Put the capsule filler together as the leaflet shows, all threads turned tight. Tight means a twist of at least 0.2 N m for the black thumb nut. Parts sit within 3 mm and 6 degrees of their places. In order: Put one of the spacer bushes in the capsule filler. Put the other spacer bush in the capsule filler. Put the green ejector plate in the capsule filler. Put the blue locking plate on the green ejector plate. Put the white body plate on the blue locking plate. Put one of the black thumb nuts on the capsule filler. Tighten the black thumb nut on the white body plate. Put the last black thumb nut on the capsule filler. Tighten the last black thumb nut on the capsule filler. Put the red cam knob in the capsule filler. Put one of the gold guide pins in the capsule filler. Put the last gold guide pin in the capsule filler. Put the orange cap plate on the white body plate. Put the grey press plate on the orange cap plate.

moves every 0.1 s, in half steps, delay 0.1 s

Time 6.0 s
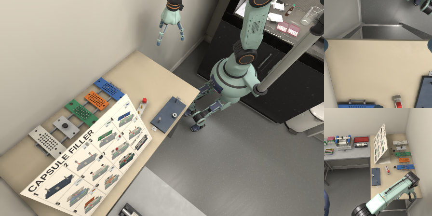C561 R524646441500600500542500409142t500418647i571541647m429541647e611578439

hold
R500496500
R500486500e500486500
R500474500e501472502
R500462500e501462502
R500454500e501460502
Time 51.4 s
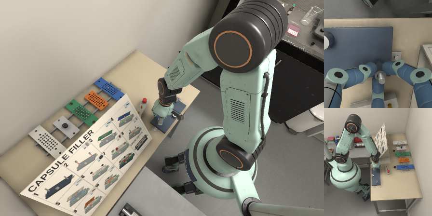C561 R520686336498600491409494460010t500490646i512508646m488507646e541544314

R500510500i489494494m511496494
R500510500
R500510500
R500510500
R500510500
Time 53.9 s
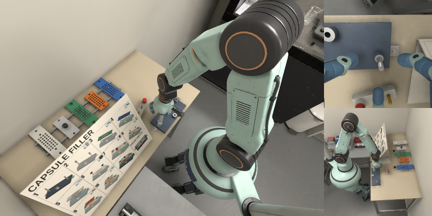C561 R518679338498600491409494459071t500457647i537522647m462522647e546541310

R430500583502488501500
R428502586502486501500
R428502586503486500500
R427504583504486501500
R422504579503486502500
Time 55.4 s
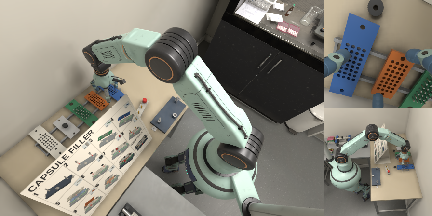C561 R448680363500600498433499425087t500449647i545526647m456526646e510573322

R426508414502488501500
R428514415500490500500
R432518423500492500500
R449526441500494500500
R468532462
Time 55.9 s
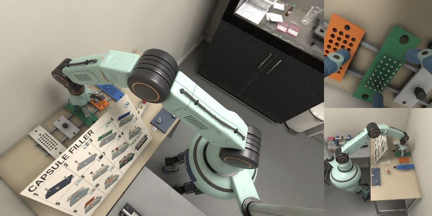C561 R430682342501600500440500420087t500449647i545526647m456526646e502580314

R486522482
hold
R500500500
hold
hold
R499506502
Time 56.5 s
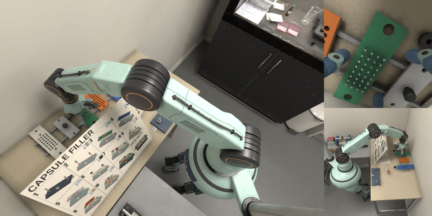C561 R426687337500600500441500419087t500449647i545526647m456526646e499585312

R498516503
R498526503
R499534502
R500530500
R500522500
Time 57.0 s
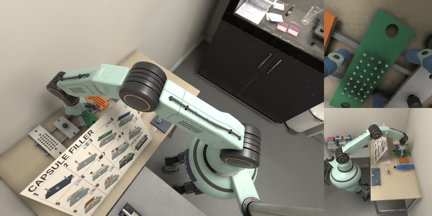C561 R426693338500600500441500419087t500449647i545526647m456526646e497588312

hold
hold
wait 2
Rt500510500i491495500m509495500
Rt500504500i495497500m505497500
Rt500503500i497498500
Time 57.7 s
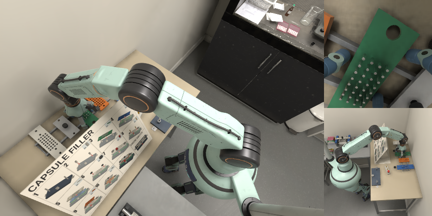C561 R426694338500600500441500419083t500451647i543525647m457525646e497590313

Rt500499500i496497500
hold
Rt500501500i499499500
Rt500506499i496497499m506496499
Rt500511498i491494498m512493498
Rt500513498i487492497m514491498
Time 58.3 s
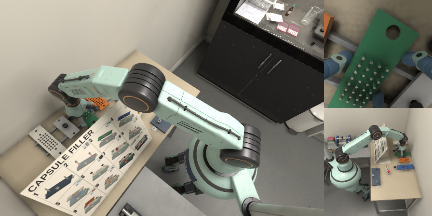C561 R426694338500600500441500419073t500453647i537522647m462522646e497590313

Rm511492498
R500498500t500516497i490490497m509491498
R500492500i493491498m507490498
R505478504502504501500t500514498i494490498
R510458507502508501500
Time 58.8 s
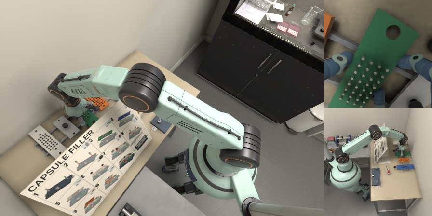C561 R426693338500600500441500419065t500454646i531521646m468521646e497589313

R528452523500516500500i495490498m506489498
R555460547500526500500
R576474563500536500500
R585482570498542499500i496490498m505489497
R588484569498544499500
